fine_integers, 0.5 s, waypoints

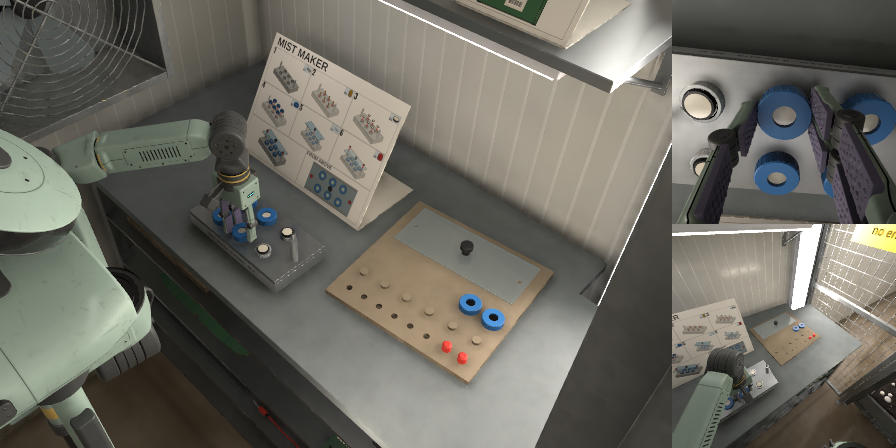R 582 123 64, 0 0 -100, -10 99 0, 42. Camera 33 -721 1074, 49 50 -71, 71 -70 0
58180,12301,6394,1589,-31374,23,4220

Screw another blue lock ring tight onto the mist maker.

58208,12301,6379,1805,-31374,30,5719
